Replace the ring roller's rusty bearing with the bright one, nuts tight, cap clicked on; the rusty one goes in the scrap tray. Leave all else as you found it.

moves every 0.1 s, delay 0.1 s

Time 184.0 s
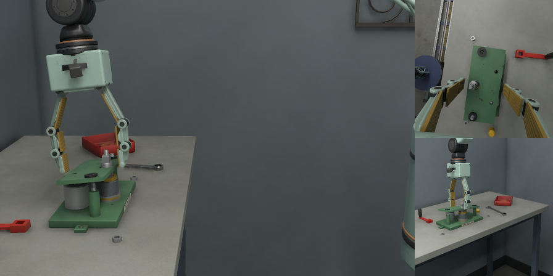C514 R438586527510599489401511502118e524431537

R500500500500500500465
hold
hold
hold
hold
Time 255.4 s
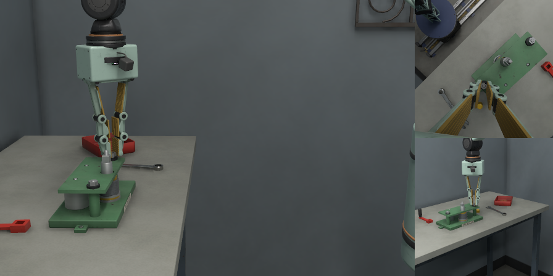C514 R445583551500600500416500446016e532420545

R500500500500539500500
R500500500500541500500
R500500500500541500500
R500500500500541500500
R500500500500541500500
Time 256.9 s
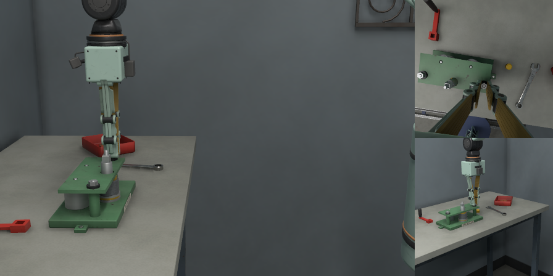C514 R445584551500600500515500599016e532420545

R500500500500539500500
R500500500500539500500
R500500500500540500500
R500500501500540500500
R500500501500539500500
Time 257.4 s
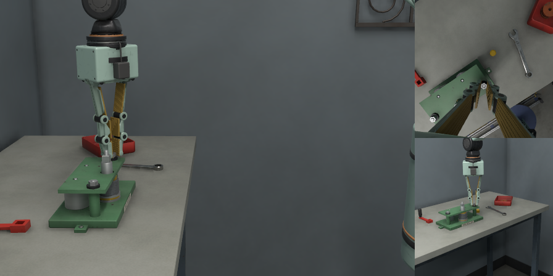C514 R445584551500600500579500562016e532420545

R500500500500539500500
R500500500500540500500
R500500500500541500500
R500500501500541500500
R500500501500541500500
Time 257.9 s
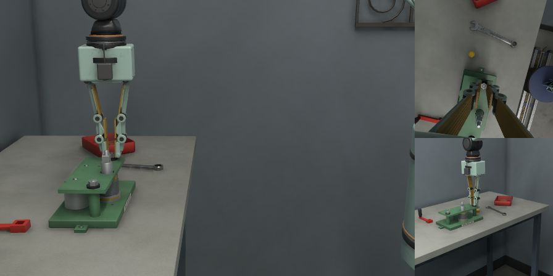C514 R445584551500600500600500490016e532420545

R500500501500541500500
R500500500500541500500
R500500500500541500500
R500500500500541500500
R500500501500541500500
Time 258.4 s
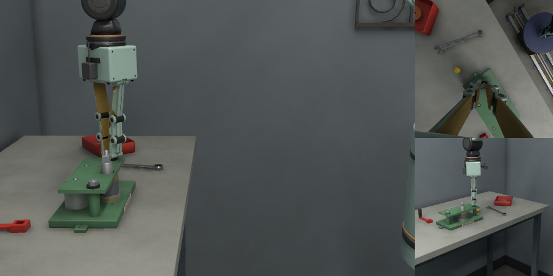C514 R445584551500600500564500423016e532420545

R500500501500541500500
R500500501500541500510
R500500500500529500500
R500500500500512500500
hold
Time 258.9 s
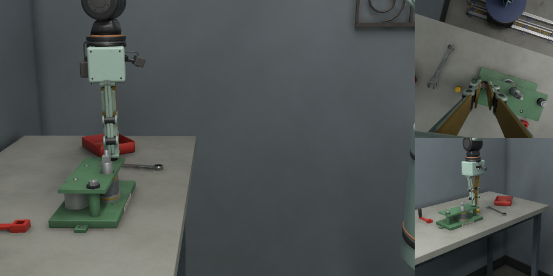C514 R445584551500600500512500401026e532420545

hold
R500500500500487500500
R500500500500470500500
R500500500500461500500
R500500500500459500500
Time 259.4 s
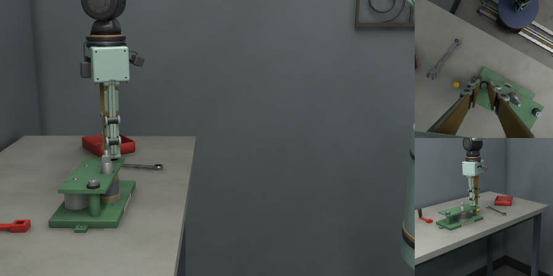C514 R445584551500600500547500412026e532420545

R500500500500459500500
R500500500500459500500
R500500500500459500500
R500500500500459500500
R500500500500459500500
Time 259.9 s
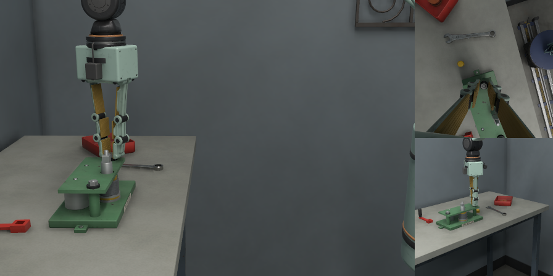C514 R445584551500600500595500470026e532420545

R500500500500459500500
R500500500500459500500
R500500500500459500500
R500500500500460500500
R500500500500460500500
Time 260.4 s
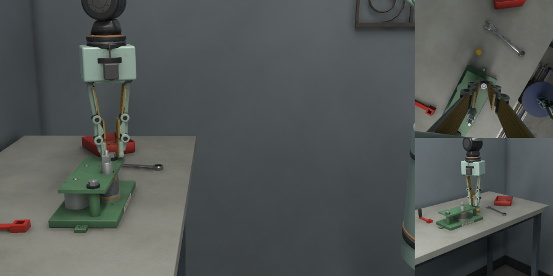C514 R445584551500600500589500545026e532420545

R500500500500461500500
R500500500500461500500
R500500500500461500500
R500499500500460500500
R500499500500460500500
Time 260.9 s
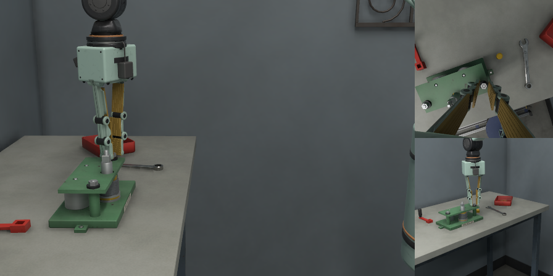C514 R445584551500600500534500594026e532420545

R500500500500461500500
R500501500500461500500
R500500500500461500500
R500500500500461500500
R500500500500460500500
